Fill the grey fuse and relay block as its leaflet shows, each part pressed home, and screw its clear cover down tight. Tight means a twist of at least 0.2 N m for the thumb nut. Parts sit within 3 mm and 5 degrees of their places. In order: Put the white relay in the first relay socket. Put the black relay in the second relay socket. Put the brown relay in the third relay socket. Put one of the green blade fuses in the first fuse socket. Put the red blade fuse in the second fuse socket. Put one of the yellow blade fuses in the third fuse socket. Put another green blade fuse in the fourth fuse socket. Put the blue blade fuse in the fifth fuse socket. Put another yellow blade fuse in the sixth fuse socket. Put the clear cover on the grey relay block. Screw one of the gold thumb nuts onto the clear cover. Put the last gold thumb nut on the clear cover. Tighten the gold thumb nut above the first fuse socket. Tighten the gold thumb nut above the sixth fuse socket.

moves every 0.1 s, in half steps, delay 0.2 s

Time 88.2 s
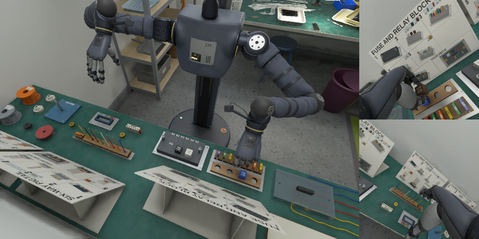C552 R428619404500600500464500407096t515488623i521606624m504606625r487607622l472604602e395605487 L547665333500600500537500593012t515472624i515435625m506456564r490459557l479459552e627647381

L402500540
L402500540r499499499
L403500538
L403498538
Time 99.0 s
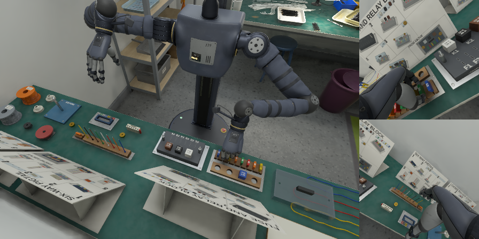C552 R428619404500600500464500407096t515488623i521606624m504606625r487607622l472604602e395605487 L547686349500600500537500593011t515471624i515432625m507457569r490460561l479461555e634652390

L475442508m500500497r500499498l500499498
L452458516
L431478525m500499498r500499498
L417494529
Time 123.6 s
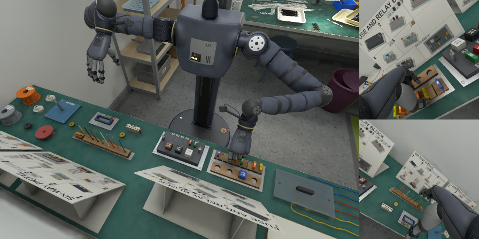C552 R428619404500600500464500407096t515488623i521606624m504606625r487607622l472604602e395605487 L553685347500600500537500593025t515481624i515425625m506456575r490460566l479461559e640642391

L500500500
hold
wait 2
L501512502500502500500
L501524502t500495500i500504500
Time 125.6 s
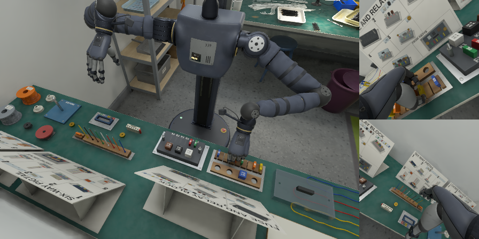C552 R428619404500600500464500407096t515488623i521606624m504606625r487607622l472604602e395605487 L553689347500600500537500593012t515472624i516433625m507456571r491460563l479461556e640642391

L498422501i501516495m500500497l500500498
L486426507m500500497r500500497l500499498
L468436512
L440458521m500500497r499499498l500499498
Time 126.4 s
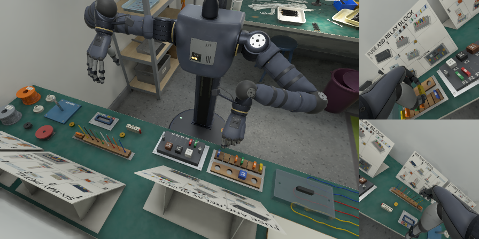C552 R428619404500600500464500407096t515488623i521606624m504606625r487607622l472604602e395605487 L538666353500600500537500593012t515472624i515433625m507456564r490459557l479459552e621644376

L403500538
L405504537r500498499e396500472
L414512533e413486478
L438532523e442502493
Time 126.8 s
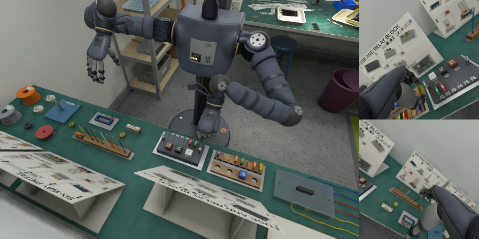C552 R428618404500600500464500407096t515488623i521606624m504606625r487607622l472604602e395605487 L513666362500600500537500593013t515472624i515433625m507455563r490458556l478458551e597646368

L463554515e472524505
L485560508e495530511
L498552501e509524511
L500534500
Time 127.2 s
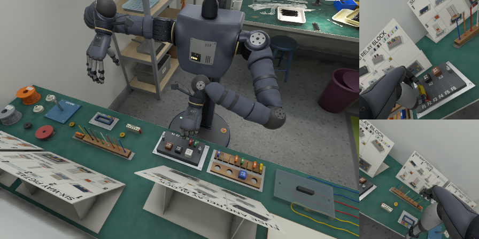C552 R428619404500600500464500407096t515488623i521606624m504606625r487607622l472604602e395605487 L504674365501600500537500593013t515472624i515433625m507455563r490457556l478458551e588649368

L500516500
hold
hold
hold
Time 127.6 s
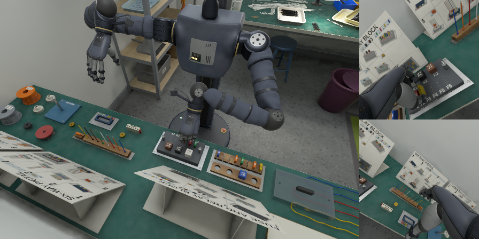C552 R428619404500600500464500407096t515488623i521606624m504606625r487607622l472604602e395605487 L504681365500600500537500593013t515472624i515433625m507455563r490457556l478458551e589651369

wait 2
L502502501499500498500
L501504502
L499506502499500498500
L500508500
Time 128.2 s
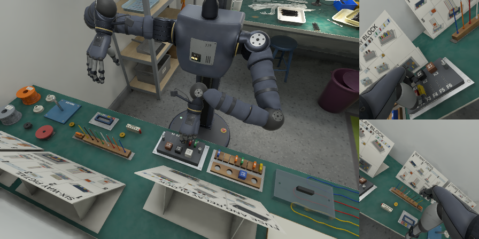C552 R428619404500600500464500407096t515488623i521606624m504606625r487607622l472604602e395605487 L504681366501600499537500593013t515472624i515433625m507455563r490457556l478458551e589651369

L500510500
L500510500
hold
hold
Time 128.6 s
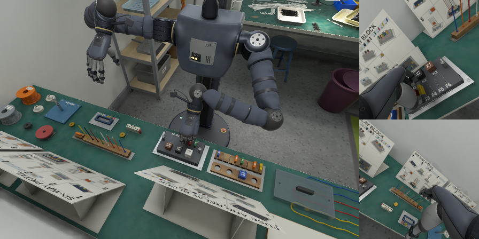C552 R428619404500600500464500407096t515488623i521606624m504606625r487607622l472604602e395605487 L504683366502600499537500593012t515472624i515433625m507455563r490457556l478458551e589652369

hold
Lt502473490i504526491m500500501r500500501l500500501
L502506501t504462483i507536483
L502508501t504462482
L500510500i507537482m500500499r499500499
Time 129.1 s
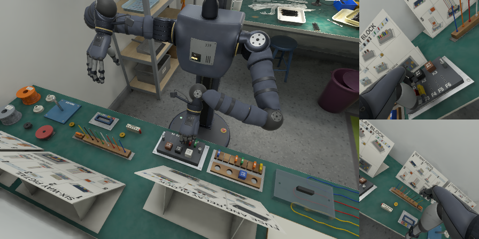C552 R428619404500600500464500407096t515488623i521606624m504606625r487607622l472604602e395605487 L504683366502600499537500593012t515471624i515434625m507455563r490457556l478458551e589652369

L500512500l500500499
L501512498
L502516499
L502518499
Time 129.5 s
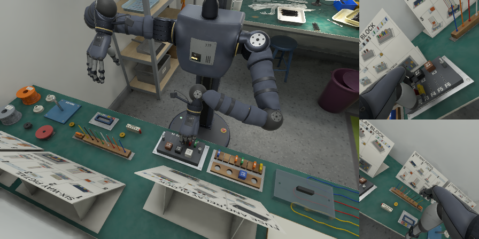C552 R428618405500600500464500407096t515488623i521606624m504606625r487607622l472604602e395605487 L504684366502600499537501593011t515470624i516433625m507455563r489457556l478458551e589653369

L502522499
L502524499
L502524499
L501520498
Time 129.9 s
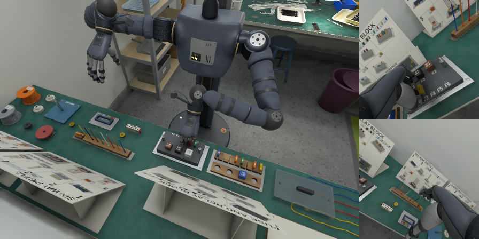C552 R428618405500600500464500407096t515488623i521606624m504606625r487607622l472604602e395605487 L504685366501600498537501593011t515470624i516434625m507455563r489457556l478458551e590654370

hold
L500520500
hold
hold
L502508499
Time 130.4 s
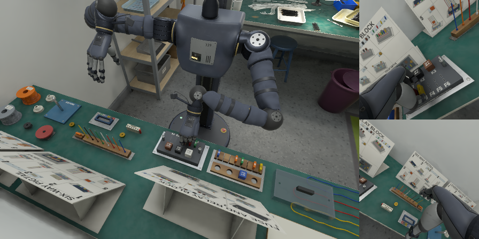C552 R428618405500600500464500407096t515488623i521606624m504606625r487607622l472604602e395605487 L504685366501600498537501593011t515470624i515434625m507455563r489457556l478458551e590654370

L502498499
L501498498502502499500
L500498500t503471488i504529488
Lt501489497i501510497
Lt499501500i498499500
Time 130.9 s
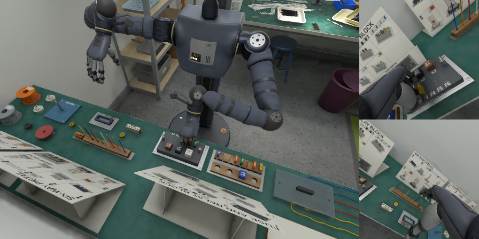C552 R428619404500600500464500407096t515488623i521606624m504606625r487607622l472604602e395605487 L504685366502600499538500593011t516471624i517434625m507455563r489457556l478458551e590653370

Lt498502500i496498500
Lt499503500i499497500
L500500500t500503500i500497500
hold
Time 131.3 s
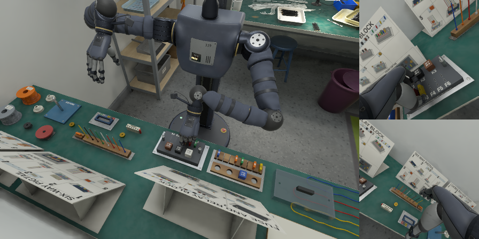C552 R428619404500600500464500407096t515488623i521606624m504606625r487607622l472604602e395605487 L504685366502600499538500593016t515474624i516431625m507455563r489457556l478458551e590653370

Lt500504500i500499500m500501503r500501502l501501502
Li500501500m500501506r500501503l500501503
Lt500502500m500500507r500502507l501502506
Li499500500m500500506r500500505l500501504
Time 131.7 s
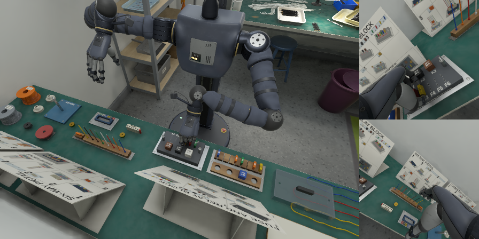C552 R428619404500600500464500407096t515488623i521606624m504606625r487607622l472604602e395605487 L504685366502600499538500593020t515477624i516429625m507456565r490458557l478459552e590653370

Lm499500506r500500503l500500503
Lr500500502l500500502
Lr500500502
Lm500500501
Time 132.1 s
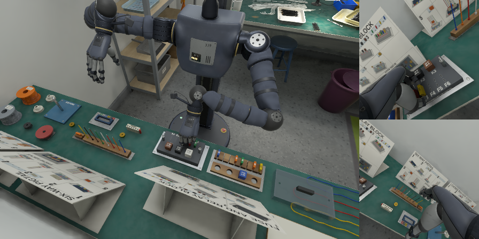C552 R428619404500600500464500407096t515488623i521606624m504606625r487607622l472604602e395605487 L504685366502600499538500593021t515478624i515429625m506457573r490459563l478460557e590653370

L500496500r500500502l501500501
L502472501
L504446499
L516436494r500501501l500501501e504466486
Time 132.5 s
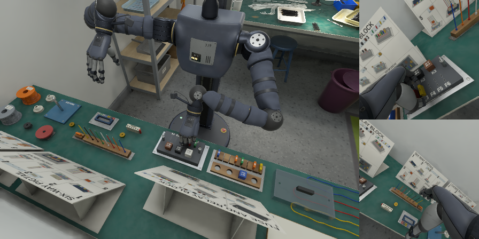C552 R428619404500600500464500407096t515488623i521606624m504606625r487607622l472604602e395605487 L504682366502600499538500593021t515478624i515428625m506457574r490459565l478460559e589652369

L535442487t500503500i500497500e526464488
L563464475e562474500
L586486467l501500500e598482514
L597498462
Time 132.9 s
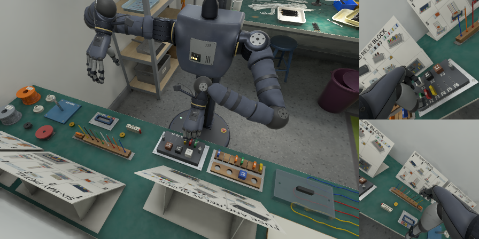C552 R428619404500600500464500407096t515488623i521606624m504606625r487607622l472604602e395605487 L514671362502600499538500593024t515480624i515426625m506457574r490460566l478461560e596646367

L600500461501498502500
L599500463
L597500462
L598500460
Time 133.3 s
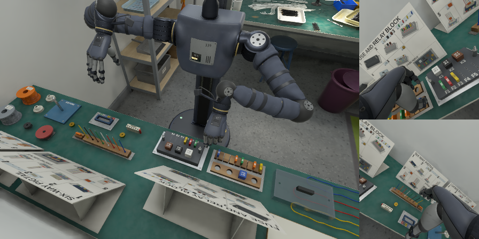C552 R428619404500600500464500407096t515488623i521606624m504606625r487607622l472604602e395605487 L533670354501600500537500593025t515481624i515425625m506457574r490460566l479461559e621642375

L599502463
L595502463499500502500
L586508465
L565530474
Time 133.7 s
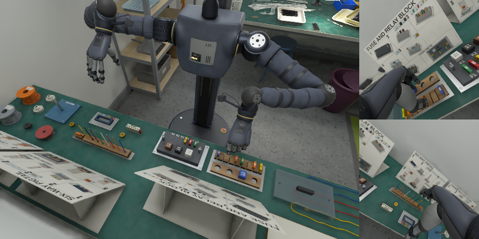C552 R428619404500600500464500407096t515488623i521606624m504606625r487607622l472604602e395605487 L555671346500600500537500593025t515481624i515425625m506457574r490460566l479461559e642633389

L542552484
L521558491
L507552498
L500534500
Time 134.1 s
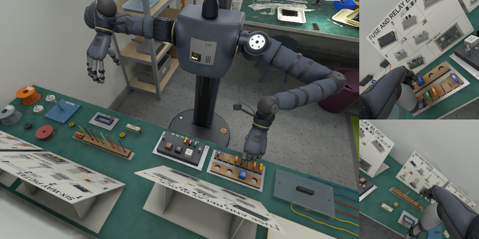C552 R428619404500600500464500407096t515488623i521606624m504606625r487607622l472604602e395605487 L565681342500600500537500593025t515481624i515425625m506457574r490460566l479461559e649630397

L498514501
L500504500
hold
L500500500
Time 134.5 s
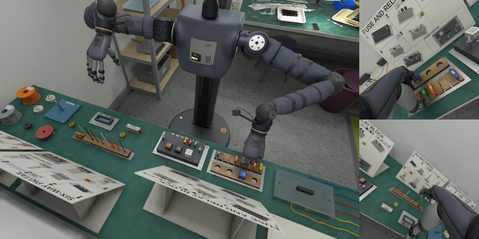C552 R428619404500600500464500407096t515488623i521606624m504606625r487607622l472604602e395605487 L565685342500600500537500593025t515481624i515425625m506457574r490460566l479461559e648631397

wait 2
L501512502
L501524502t500496500i500504500
L502526501t500495500i500505500
L502518501i500505500
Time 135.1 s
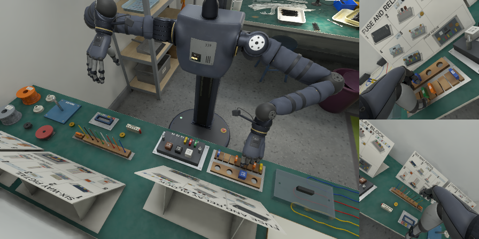C552 R428619404500600500464500407096t515488623i521606624m504606625r487607622l472604602e395605487 L565687342500600500537500593025t515481624i515425625m506457574r490460566l479461559e648632397

L500510500t500496500i500505500
Li500505500
L499500502t500497500i500505500
Lt500497500i500505500
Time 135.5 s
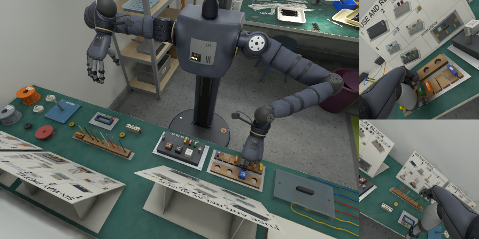C552 R428619404500600500464500407096t515488623i521606624m504606625r487607622l472604602e395605487 L565690342500600500537500593016t515475624i515431625m506457574r490460566l479461559e648633397

Li500504499
Lt500491498i501510497m500500498r500499498l500500498
Lt501485496i502515495m500500497r500500497
Lt501483495i502515495m500500497l501500497
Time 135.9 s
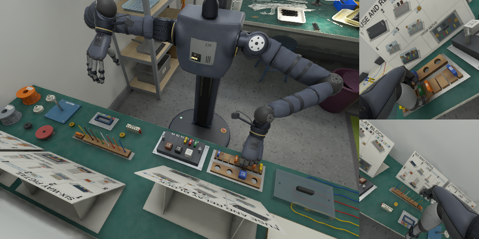C552 R428619404500600500464500407096t515488623i521606624m504606625r487607622l472604602e395605487 L565690342500600500537500593014t515475624i515434625m506457573r490460566l479461559e648633397

L500494500t502482495i503516495m500500497r500500497e501492498
L500472500m500500497r500500497l501499497e502486499
L500448500m500500497e502482499
L500430500m500500497r500500497l500500498
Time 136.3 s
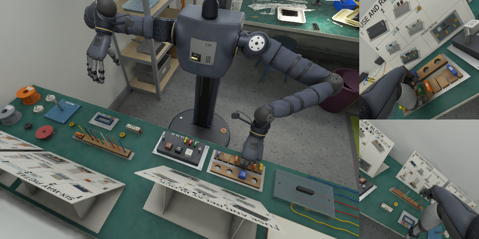C552 R428619404500600500464500407096t515488623i521606624m504606625r487607622l472604602e395605487 L565689342500600500537500593013t515473624i516435625m506456570r490460562l479461556e649631397

L498424501m500500497l500500498
L488426505
L473434509m500500497r500499498l500499498
L445456520
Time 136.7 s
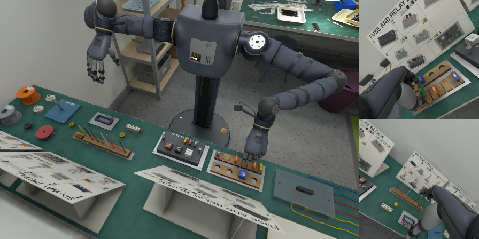C552 R428619404500600500464500407096t515488623i521606624m504606625r487607622l472604602e395605487 L565674342500600499537501593013t515473624i516435625m506456566r490460559l479460553e649628396

L422480529
L408494533m500499499r500499498l500499499
L403500536e413536431
L403500538
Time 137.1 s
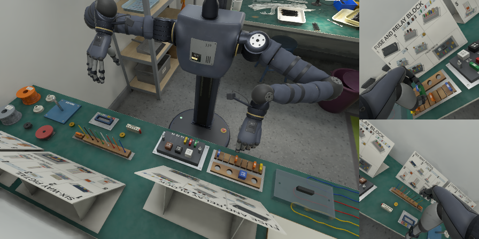C552 R428619404500600500464500407096t515488623i521606624m504606625r487607622l472604602e395605487 L551666347500600500537500593013t515473624i516435625m506456564r490459558l478459552e637635384

L405500538m500499499r500498499
L403500538
L403500536
L403500536
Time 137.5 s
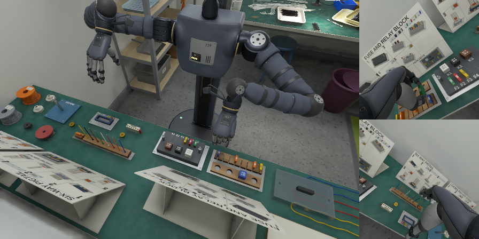C552 R428619404500600500464500407096t515488623i521606624m504606625r487607622l472604602e395605487 L530666355500600500537500593013t515473624i516435625m506455563r490457556l478459551e614641371

L405500537e389506474
L411504536e399504483
L423512531e418494488
L444536522e450494495
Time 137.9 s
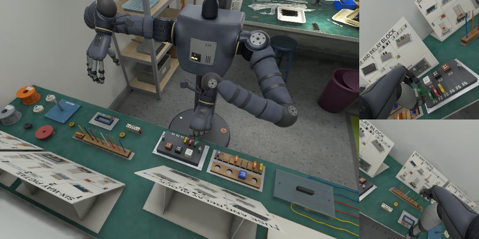C552 R428619404500600500464500407096t515488623i521606624m504606625r487607622l472604602e395605487 L507666364500600500537500593014t515473624i516435625m506455562r490457556l478459551e590643366

L466554511e479510503
L486558507e498524508
L497552503e508524508
L502532501
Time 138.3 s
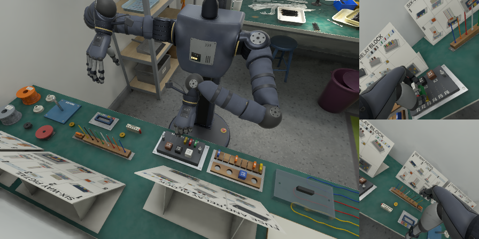C552 R428619404500600500464500407096t515488623i521606624m504606625r487607622l472604602e395605487 L498676368501600500537500593014t515473624i516435625m506455562r490457556l478459551e582645366

L502514499t503483495i501516495
L500504500
hold
hold
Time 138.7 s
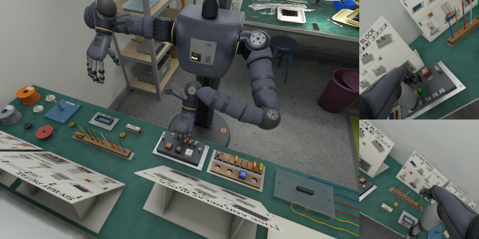C552 R428619404500600500464500407096t515488623i521606624m504606625r487607622l472604602e395605487 L498681368500600500537500593014t516473624i515435625m506455562r490457556l478459551e584647366

hold
hold
L502502499500502500500
L502506499499502498500
L502508499
